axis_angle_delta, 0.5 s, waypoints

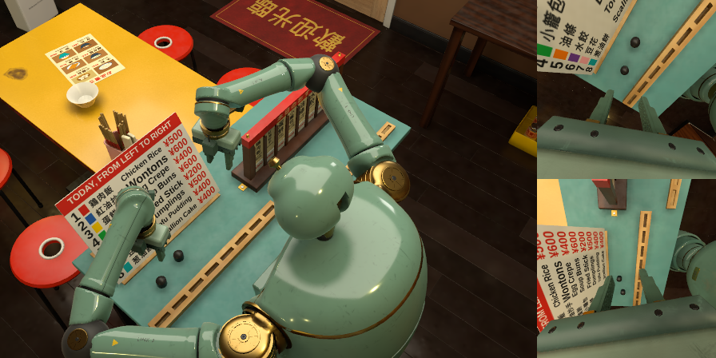R 454 -92 1116, 1 -1 -100, -97 -25 0, 44. L 458 171 1000, 0 1 -100, -93 -36 -1, 44. Base. Camera -140 456 2119, 37 -47 -80, -78 -63 1

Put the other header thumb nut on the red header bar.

right position: -7.0 7.4 -3.4; rotation: 0.77 0.64 0.06 0.6
left position: 1.3 -0.1 -13.5; rotation: 0.00 -0.01 1.00 12.4
base: 0.0 0.0 0.0
